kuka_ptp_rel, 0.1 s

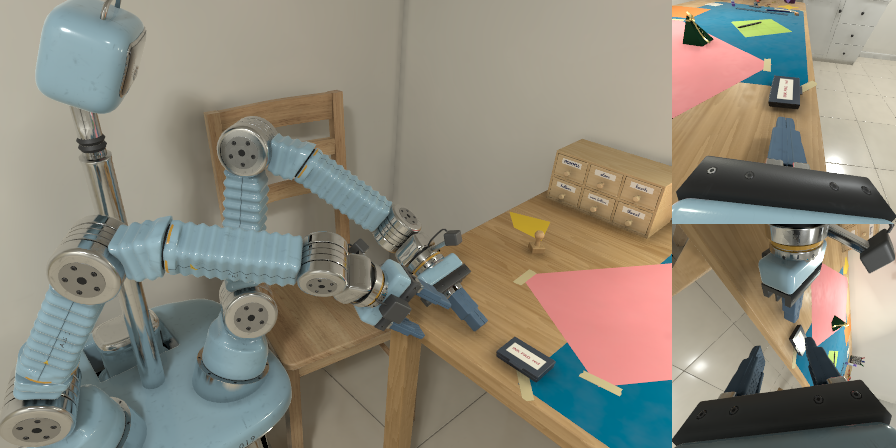R joints -65 40 -15 76 20 32 61, 438 335 86, 30 73 -62, 24 57 79, 57. L joints 66 -18 23 127 82 30 64, 461 445 26, 88 6 -47, 1 -100 -10, 0. Torso joints 247. Camera 855 -192 656, -67 54 -52, 63 78 0

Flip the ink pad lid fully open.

L: PTP_REL {A1 0.10, A2 0.00, A3 0.42, A4 -0.70, A5 -1.05, A6 -0.14, A7 1.46}
L: GRIP(0.3)
